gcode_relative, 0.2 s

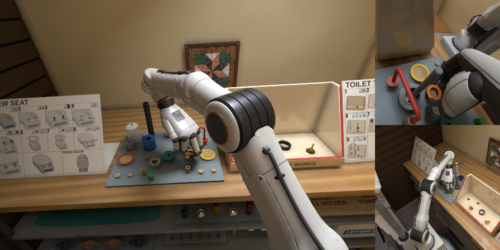R 551 222 45, 4 -4 -100, -80 -60 -1, 35, tips 21 38 176, 34 94 178, 9 94 177, -14 59 82, -31 58 75. Base. Camera -14 215 531, 84 1 -54, -2 -100 -5

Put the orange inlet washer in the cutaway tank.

G91 G1 X-11.0 Y-10.7 Z22.7 A0.1 B0.0 C5.7 S20.0
